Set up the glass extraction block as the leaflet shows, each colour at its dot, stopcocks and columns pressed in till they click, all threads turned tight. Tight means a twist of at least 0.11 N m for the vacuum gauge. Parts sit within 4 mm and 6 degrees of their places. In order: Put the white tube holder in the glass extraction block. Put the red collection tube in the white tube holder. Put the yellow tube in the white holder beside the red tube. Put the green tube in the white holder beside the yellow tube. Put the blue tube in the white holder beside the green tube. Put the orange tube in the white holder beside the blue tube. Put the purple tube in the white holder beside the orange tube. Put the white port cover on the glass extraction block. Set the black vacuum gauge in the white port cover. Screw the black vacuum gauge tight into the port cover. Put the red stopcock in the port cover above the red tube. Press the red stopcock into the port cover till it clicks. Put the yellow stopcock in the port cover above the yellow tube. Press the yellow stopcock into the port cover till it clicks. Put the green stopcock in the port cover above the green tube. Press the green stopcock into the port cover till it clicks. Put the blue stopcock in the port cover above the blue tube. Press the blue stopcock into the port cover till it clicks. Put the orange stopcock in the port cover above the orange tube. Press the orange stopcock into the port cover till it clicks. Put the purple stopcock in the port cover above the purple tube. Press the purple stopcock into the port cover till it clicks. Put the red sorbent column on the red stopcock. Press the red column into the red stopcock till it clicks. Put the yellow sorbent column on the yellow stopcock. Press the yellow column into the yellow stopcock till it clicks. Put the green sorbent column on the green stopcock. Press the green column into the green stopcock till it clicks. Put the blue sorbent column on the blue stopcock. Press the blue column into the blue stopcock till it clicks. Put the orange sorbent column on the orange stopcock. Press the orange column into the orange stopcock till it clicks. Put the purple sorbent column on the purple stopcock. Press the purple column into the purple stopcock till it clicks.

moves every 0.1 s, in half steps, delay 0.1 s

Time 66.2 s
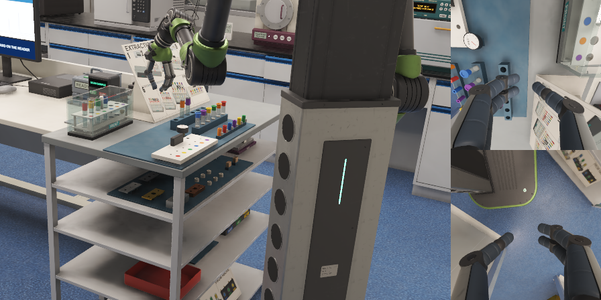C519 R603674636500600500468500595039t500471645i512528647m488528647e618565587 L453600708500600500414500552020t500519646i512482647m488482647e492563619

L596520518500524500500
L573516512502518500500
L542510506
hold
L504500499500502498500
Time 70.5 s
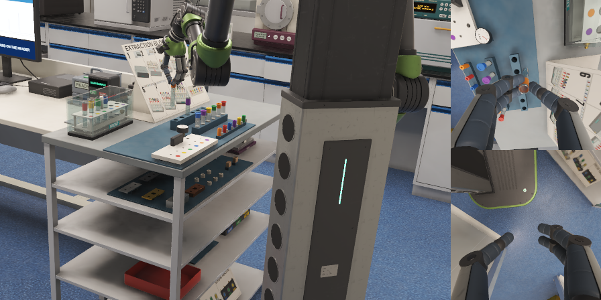C519 R603674636500600500468500595039t500471645i512528647m488528647e618565587 L459593710500600500422500563006t500512645i512490647m488489647e495564619

L381436490
L379442490500496502500
L377448489
L373456488
L373466488500498500500
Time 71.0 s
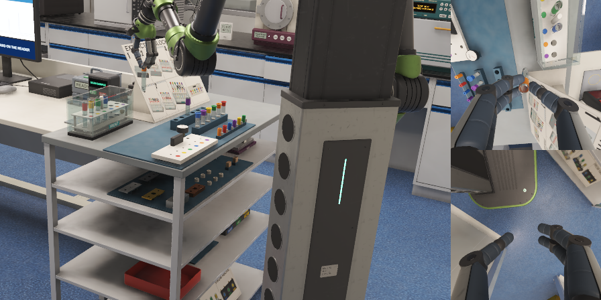C519 R603674636500600500468500595039t500471645i512528647m488528647e618565587 L433580709500600500421500562006t500512645i512490647m488489647e484559626

L377486489500498500500
L389510488500496500500
L418542491
L448566493t500494498i500505498m500506498
L476572496
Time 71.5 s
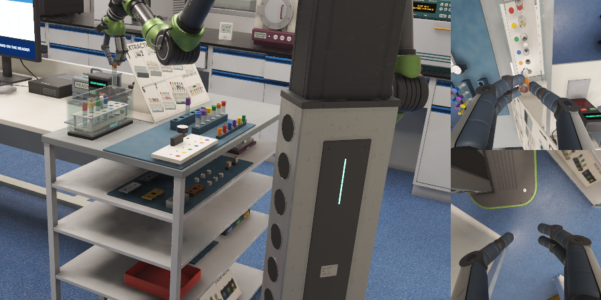C519 R603674636500600500468500595039t500471645i512528647m488528647e618565587 L410581707501600499420501560006t500512645i512490647m488489647e471552630

L495564497t500493498
L500540498i500505498
hold
L502504499t500495498i500504499m500505498
hold
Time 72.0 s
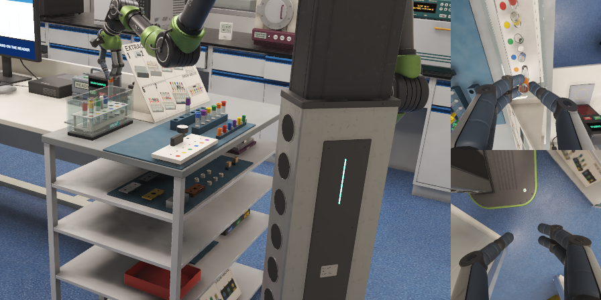C519 R603674636500600500468500595039t500471645i512528647m488528647e618565587 L408592707500600500420500560005t500511646i512490647m488489647e471554628

L502498499
hold
hold
hold
L502496499
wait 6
L502510499496500499500
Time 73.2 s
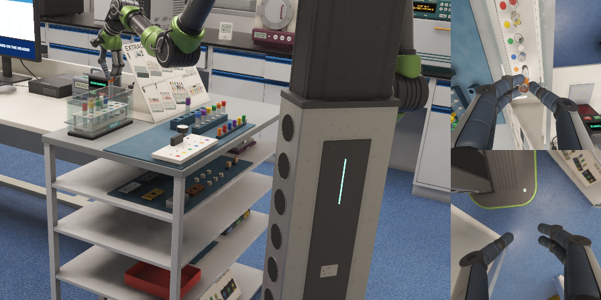C519 R603674636500600500468500595039t500471645i512528647m488528647e618565587 L408592707500600500420500560006t500512646i512489647m488488647e472554628

L500524500494500499500
L500534500494500499500
L500538500
L502546499
L503556497
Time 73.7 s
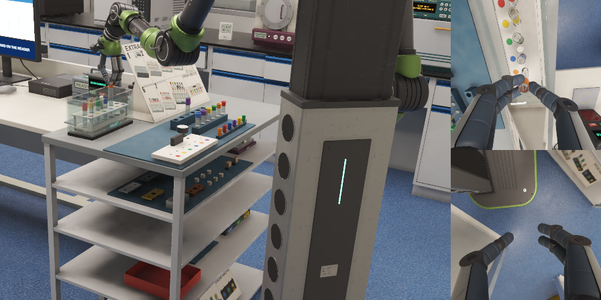C519 R603674636500600500468500595039t500471645i512528647m488528647e618565587 L408598707501600497420503560006t500512646i512490647m488488647e471553629

L503558497
L502554499500500500500
L502534499
L502518499
hold
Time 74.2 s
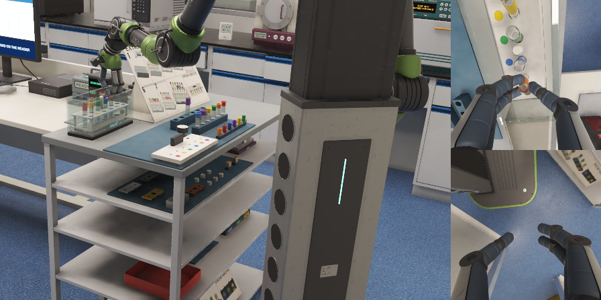C519 R603674636500600500468500595039t500471645i512528647m488528647e618565587 L408609707501600496420503560006t500512646i512490647m488488647e472554628

hold
hold
L502496499t500497499i500503499m500504499
L502494499t500499500i500501500m500501500
L503494497t500501500i500499500m500499500
L503492497t500502500i500498500m500498500
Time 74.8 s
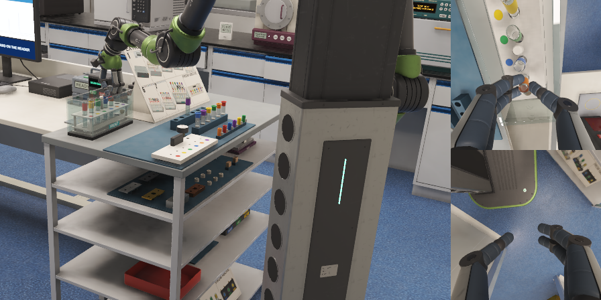C519 R603674636500600500468500595039t500471645i512528647m488528647e618565587 L408609707501600497420503560007t500512646i512489647m488488647e472554628

L505476497t500503500i500496500m500497500
L509456498t500504500i500495500m500496500
L530440504t500505499i500493499m500494499
L557438510500502500500i500496499m500497499
L591450517
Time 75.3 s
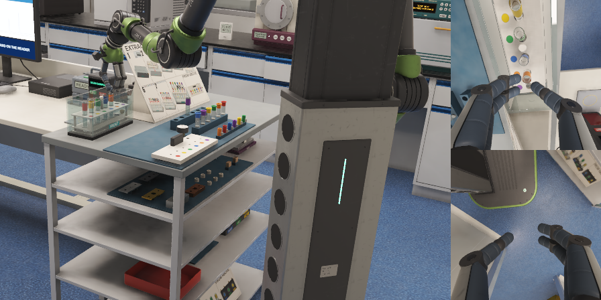C519 R603674636500600500468500595039t500471645i512528647m488528647e618565587 L409603707501600497420503560016t500517646i512484647m488484647e472554627

L612466520502502500500t500501500
L626486524502502500500
L630498525502502500500
L632508525
L632512525502502499500
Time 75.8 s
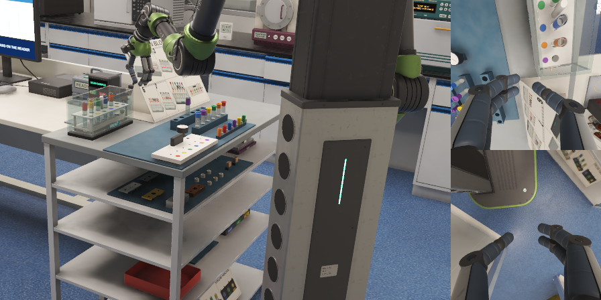C519 R603674636500600500468500595039t500471645i512528647m488528647e618565587 L432596712500600498421501561020t500519645i512482646m488482646e483558626

L630518525502504499500
L628520522
L626522524502504500500
L618522522
L598520519
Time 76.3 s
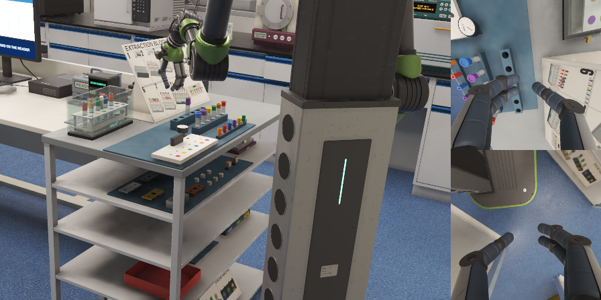C519 R603674636500600500468500595039t500471645i512528647m488528647e618565587 L462601718500600499422500563020t500519645i512482646m488482646e493561624

L573516512
L542510506
hold
hold
hold
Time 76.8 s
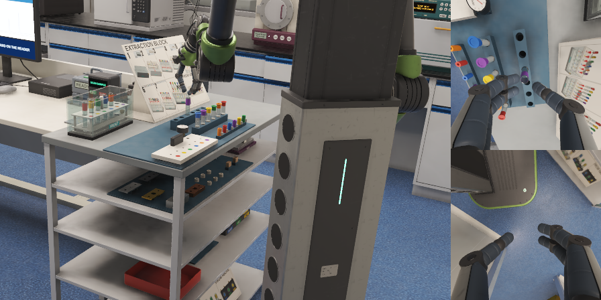C519 R603674636500600500468500595039t500471645i512528647m488528647e618565587 L474604720500600500423500563020t500519645i512482646m488482646e498562625

hold
hold
L499500498
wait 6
L501514496
L501528496
L501540496
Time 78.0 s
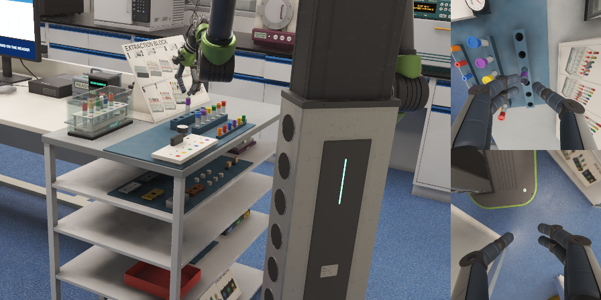C519 R603674636500600500468500595039t500471645i512528647m488528647e618565587 L474605720500600500423500563020t500519645i512482646m488482646e498562625

L500540498
L499528498
hold
hold
L500498498
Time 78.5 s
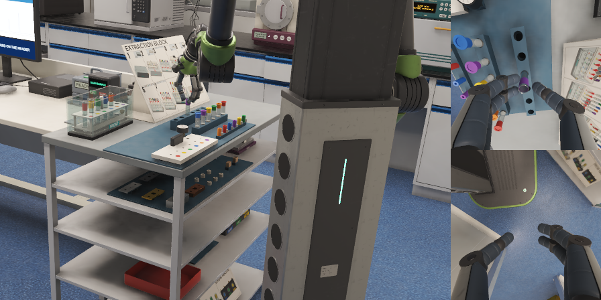C519 R603674636500600500468500595039t500471645i512528647m488528647e618565587 L474611720500600499423500563020t500519645i512482646m488482646e498562624

hold
Lt500497500i500504500m500504500
Lt500496500m500505500
Lt500496500i500504500
Lt500496500i500505500m500505500
Lt500496500m500505500
Lt500496500i500505500m500505500
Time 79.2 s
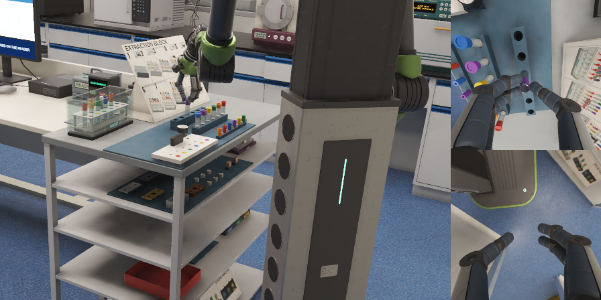C519 R603674636500600500468500595039t500471645i512528647m488528647e618565587 L474611720500600500423500563010t500514645i512487646m488488647e498562624

Lt500501500i500505500m500500499
Lt500499499i500501499m500502499
Lt500495498i500502499m500504499
Lm500504499
L500496498i500502499
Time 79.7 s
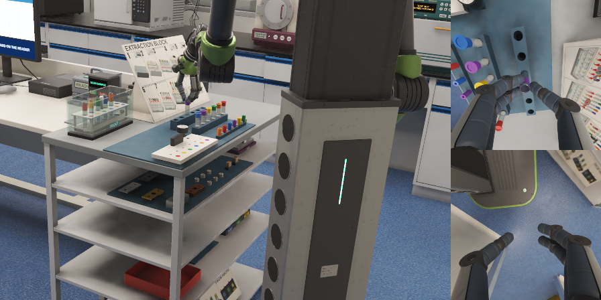C519 R603674636500600500468500595039t500471645i512528647m488528647e618565587 L474611720500600500423500563007t500513645i512489646m488489647e498562624

L500478498i500503499
L500456498
L497440497
L491434496
L468432496
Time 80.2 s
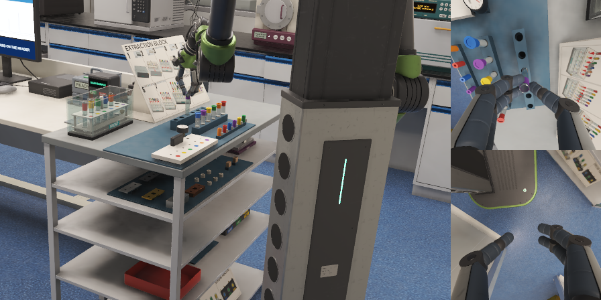C519 R603674636500600500468500595039t500471645i512528647m488528647e618565587 L474604720500600500423500563007t500513645i512489647m488489647e498562624

L442430493
L413430492
L395430490500498500500
L385432489
L379436488500496500500
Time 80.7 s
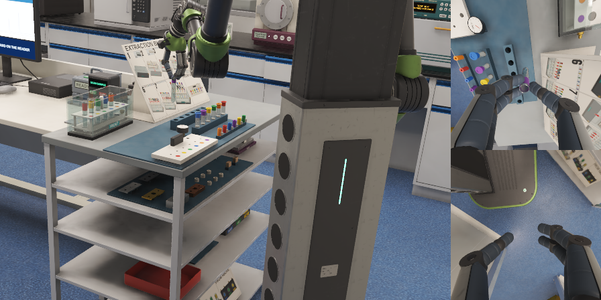C519 R603674636500600500468500595039t500471645i512528647m488528647e618565587 L458590719500600500422500563006t500513645i512489647m488489647e493560627

L375442487
L375446489
L373454488500498502500
L371466488
L375486487502496500500
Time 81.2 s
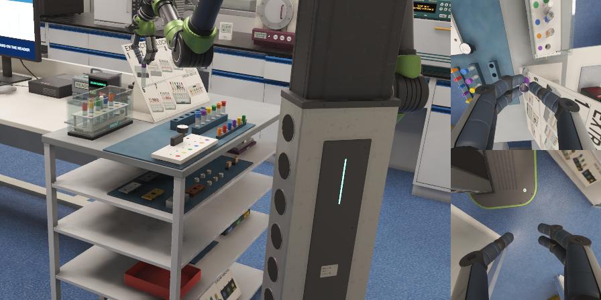C519 R603674636500600500468500595039t500471645i512528647m488528647e618565587 L435579717500600500421501562006t500513645i512489647m488489647e481554633

L386508487
L416540491
L446564493t500495498i500504498m500505498
L474572496500500502500
L493564496t500494498
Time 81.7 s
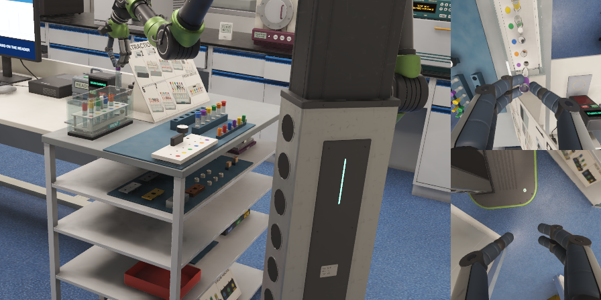C519 R603674636500600500468500595039t500471645i512528647m488528647e618565587 L412585715501600500420501561006t500513645i512490646m488489647e471549634

L500540498m500505498
Lt500497499i500503499m500504499
L502504499t500497499
hold
hold
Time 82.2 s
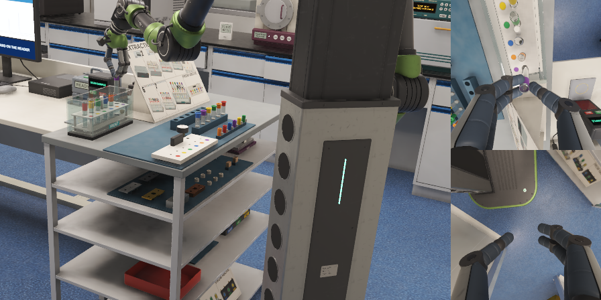C519 R603674636500600500468500595039t500471645i512528647m488528647e618565587 L411592715500600500420500560006t500513645i512489646m488489647e472550633

hold
hold
hold
L502498499
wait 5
L502510499499500498500
L502522499499500496500
L502532499499500496500
L500536498
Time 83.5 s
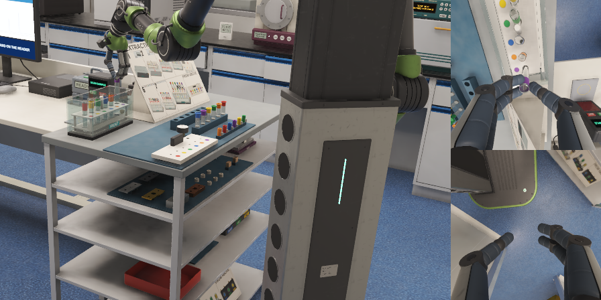C519 R603674636500600500468500595039t500471645i512528647m488528647e618565587 L412594715502600499420502561006t500513645i512489646m488489647e471550633

L500546498
L500556498
L503558497
L503554497
L503536497
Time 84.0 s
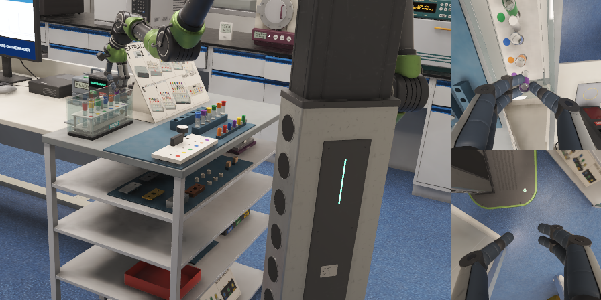C519 R603674636500600500468500595039t500471645i512528647m488528647e618565587 L412605715502600499420503560006t500513645i512489646m488489647e471551633

hold
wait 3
Lt500498499i500501499m500502499
L502496499t500499500i500501500m500501500
L503494497t500502500i500498500m500498500
L505490497t500503500i500497500m500497500
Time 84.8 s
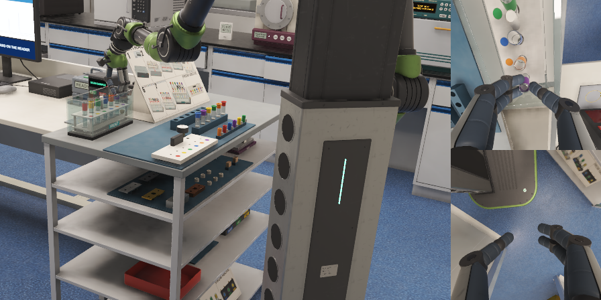C519 R603674636500600500468500595039t500471645i512528647m488528647e618565587 L412609715502600499420502560007t500513645i512489646m488489647e472551632

L505474495t500504500i500496500m500496500
L508456492t500507500i500492500m500491500
L520442476500498500500t500505500m500493500
L540440457500496500500
L561452431500494500500
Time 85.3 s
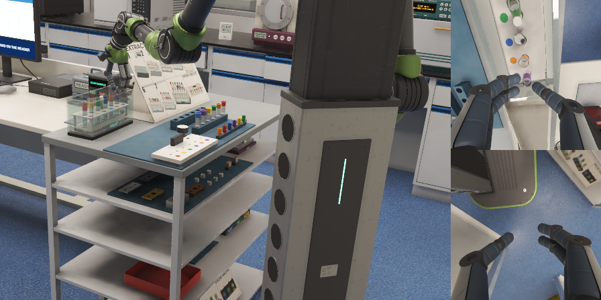C519 R603674636500600500468500595039t500471645i512528647m488528647e618565587 L413603714502600499420502560021t500520645i512482646m488482647e473552631

L578472413500492500500
L589492403500492500500
L594506400498492500500
L592518398498492501500
L590524399498490500500
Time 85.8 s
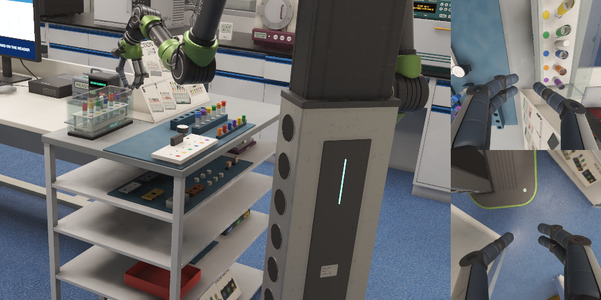C519 R603674636500600500468500595039t500471645i512528647m488528647e618565587 L428597697501600500417501556024t500521645i512480646m488480647e485564615

L590530399498490500500
L589530401500492500500
L589534401500492500500
L589536403500492500500
L589538403498492500500
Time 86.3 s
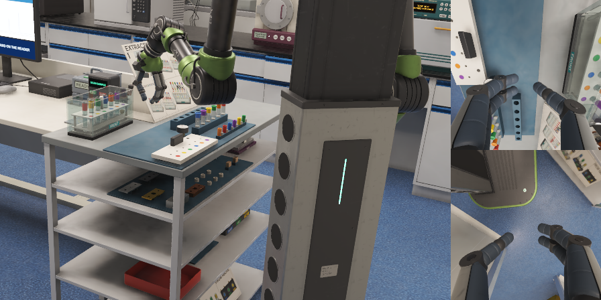C519 R603674636500600500468500595039t500471645i512528647m488528647e618565587 L447603676501600500414500551024t500521645i512480646m488480647e499571592

L587540402500492500500
L584540406500492500500
L578540411500492500500
L566534428500494500500
L549528446500494500500
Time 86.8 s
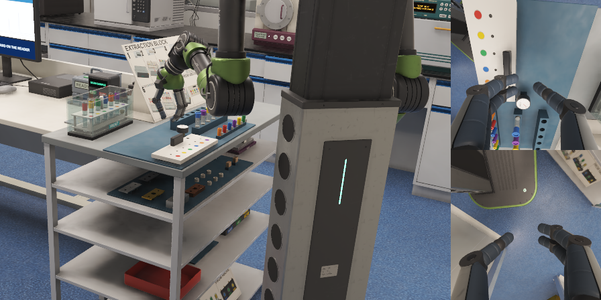C519 R603674636500600500468500595039t500471645i512528647m488528647e618565587 L464611658500600501411500546024t500521645i512480646m488480647e509570567

L528516470
L512508485
hold
hold
hold
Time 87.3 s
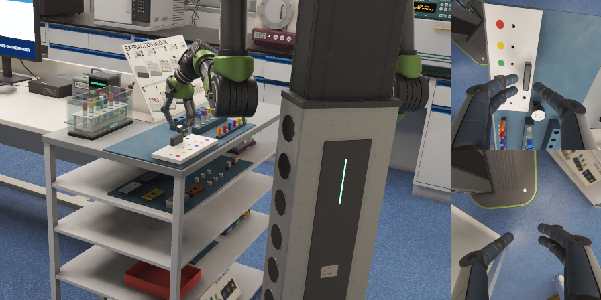C519 R603674636500600500468500595039t500471645i512528647m488528647e618565587 L472615649500600501410500543024t500521645i512480646m488480647e510568558

hold
hold
L500500500
hold
L500502500
hold
L500500500
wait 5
L500512500
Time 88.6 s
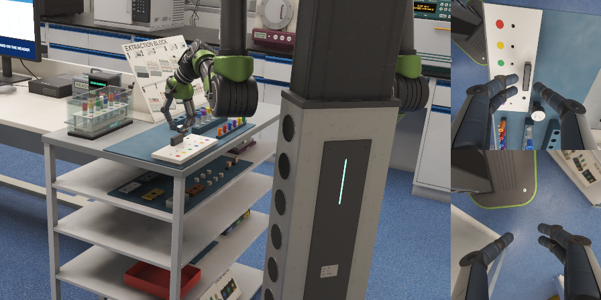C519 R603674636500600500468500595039t500471645i512528647m488528647e618565587 L472615649500600500410500543024t500521645i512480646m488480647e510568558

L500526500
L500540498
L500544498
L500542498
L500536500
